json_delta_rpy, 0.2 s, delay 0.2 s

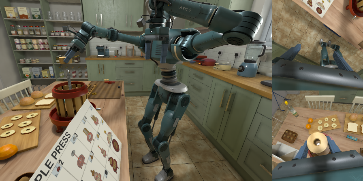R 683 -8 389, 65 8 -75, 12 -99 0, 58. L 329 306 420, 0 0 -100, 0 -100 0, 110. Base. Camera 658 796 490, -41 -84 -35, -90 44 2

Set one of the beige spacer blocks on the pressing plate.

{"right": {"position": {"x": -0.6, "y": 0.9, "z": -0.7}, "grip": 0.44}}
